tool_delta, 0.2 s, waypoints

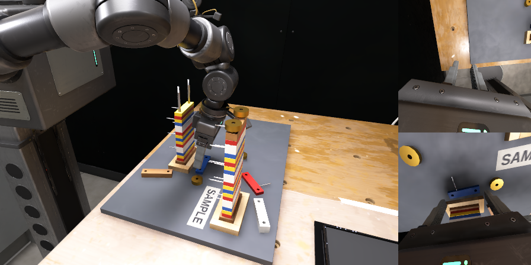R 9 380 580, -19 98 6, -31 0 -95, 89. L 23 217 993, 24 95 -18, -62 0 -79, 29. Base. Camera 436, 0 48 88, 100 1 0

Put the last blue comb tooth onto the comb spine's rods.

R505500519500500501500 L501500500 B500500500
